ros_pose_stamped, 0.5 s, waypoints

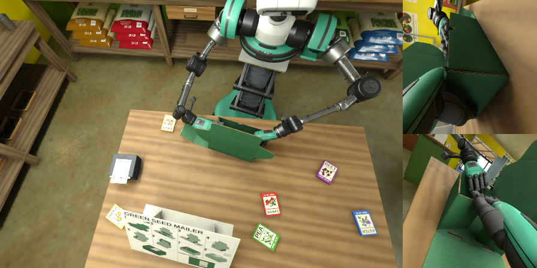R 545 -119 796, -6 47 -88, 11 88 47, 27, tips 51 105 75, 26 141 100, 4 153 102, -17 145 97, -40 123 85. L 570 106 810, 64 -9 -77, -5 99 -16, 6, tips 11 -33 125, 21 -52 123, 4 -55 124, -12 -57 121, -28 -60 109. Base. Camera 975 15 1778, -36 -18 -91, -37 93 -4
right_pose: {position: {x: 0.5451, y: -0.1191, z: 0.7958}, orientation: {x: -0.046, y: -0.968, z: -0.243, w: 0.044}}
right_gripper: {position: 0.0273}
right_thumb: {thumb_x: 0.0506, thumb_y: 0.1049, thumb_z: 0.0752}
right_index: {index_x: 0.0262, index_y: 0.1411, index_z: 0.1001}
right_middle: {middle_x: 0.0043, middle_y: 0.1534, middle_z: 0.1019}
right_ring: {ring_x: -0.0173, ring_y: 0.1446, ring_z: 0.0973}
right_little: {little_x: -0.0402, little_y: 0.1234, little_z: 0.0848}
left_pose: {position: {x: 0.5702, y: 0.1059, z: 0.8096}, orientation: {x: -0.051, y: 0.938, z: -0.064, w: 0.336}}
left_gripper: {position: 0.0058}
left_thumb: {thumb_x: 0.0114, thumb_y: -0.0327, thumb_z: 0.1249}
left_index: {index_x: 0.0207, index_y: -0.0522, index_z: 0.1234}
left_middle: {middle_x: 0.0040, middle_y: -0.0548, middle_z: 0.1242}
left_ring: {ring_x: -0.0123, ring_y: -0.0571, ring_z: 0.1210}
left_little: {little_x: -0.0276, little_y: -0.0595, little_z: 0.1093}
base: {forward: 0.0000, left: 0.0000, turn_left: 0.000}

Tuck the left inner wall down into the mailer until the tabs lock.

right_pose: {position: {x: 0.5514, y: -0.1188, z: 0.7818}, orientation: {x: -0.037, y: -0.971, z: -0.236, w: 0.024}}
right_gripper: {position: 0.0262}
right_thumb: {thumb_x: 0.0493, thumb_y: 0.1057, thumb_z: 0.0744}
right_index: {index_x: 0.0264, index_y: 0.1434, index_z: 0.0969}
right_middle: {middle_x: 0.0041, middle_y: 0.1527, middle_z: 0.1020}
right_ring: {ring_x: -0.0172, ring_y: 0.1436, ring_z: 0.0980}
right_little: {little_x: -0.0405, little_y: 0.1200, little_z: 0.0886}
left_pose: {position: {x: 0.5720, y: 0.1067, z: 0.8016}, orientation: {x: -0.071, y: 0.931, z: -0.034, w: 0.357}}
left_gripper: {position: 0.0004}
left_thumb: {thumb_x: 0.0159, thumb_y: -0.0441, thumb_z: 0.1217}
left_index: {index_x: 0.0207, index_y: -0.0527, index_z: 0.1239}
left_middle: {middle_x: 0.0040, middle_y: -0.0553, middle_z: 0.1237}
left_ring: {ring_x: -0.0123, ring_y: -0.0569, ring_z: 0.1215}
left_little: {little_x: -0.0278, little_y: -0.0600, little_z: 0.1091}
base: {forward: -0.0001, left: -0.0002, turn_left: -0.001}
